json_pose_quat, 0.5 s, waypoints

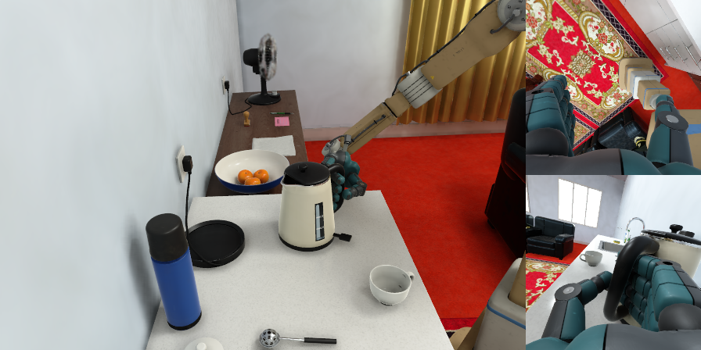R 322 -504 106, 76 65 4, 63 -75 21, 4, tips 0 -12 175, 43 18 182, 14 18 182, -14 18 182, -43 18 182. L 283 336 503, 0 0 -100, 0 -100 0, 156, tips 0 97 180, 43 -93 183, 14 -93 183, -14 -93 183, -43 -93 183. Camera 1095 23 701, -58 -64 -50, -72 69 -6
{"right": {"position": [0.322, -0.504, 0.106], "rotation": [0.176, -0.621, -0.307, -0.699], "gripper": 0.004, "thumb": [0.000, -0.012, 0.175], "index": [0.043, 0.018, 0.182], "middle": [0.014, 0.018, 0.182], "ring": [-0.014, 0.018, 0.182], "little": [-0.043, 0.018, 0.182]}, "left": {"position": [0.283, 0.336, 0.503], "rotation": [0.002, -1.000, 0.000, 0.002], "gripper": 0.156, "thumb": [0.000, 0.097, 0.180], "index": [0.043, -0.093, 0.183], "middle": [0.014, -0.093, 0.183], "ring": [-0.014, -0.093, 0.183], "little": [-0.043, -0.093, 0.183]}}

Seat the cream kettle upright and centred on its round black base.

{"right": {"position": [0.323, -0.503, 0.128], "rotation": [0.169, -0.611, -0.313, -0.707], "gripper": 0.026, "thumb": [0.000, -0.027, 0.181], "index": [0.043, 0.027, 0.185], "middle": [0.014, 0.023, 0.184], "ring": [-0.014, 0.023, 0.184], "little": [-0.043, 0.026, 0.184]}, "left": {"position": [0.282, 0.336, 0.503], "rotation": [0.001, -1.000, 0.000, 0.001]}}
